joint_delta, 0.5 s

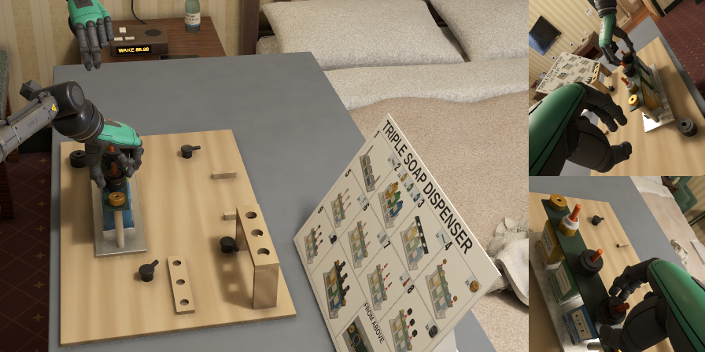R joints 138 46 -115 119 90 -49 39, 495 -51 141, 0 0 -100, 80 61 0, 39, tips 15 20 124, 24 74 125, 7 74 126, -10 40 66, -21 39 59. L joints 122 83 -95 101 140 -73 -64, 472 281 202, 13 -27 -96, -16 94 -28, 20, tips 15 -29 125, 24 -64 125, 6 -64 126, -10 -40 66, -21 -39 59. Torso joints 171. Base. Camera 483 -1174 902, 20 80 -56, 98 -22 4

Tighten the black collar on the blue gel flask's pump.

R502500500501502500501489t500503500i500491500m500497499r500500499l500500500 L500500500500500500500499t500500500m500500500r500500500l499500499 B500500500
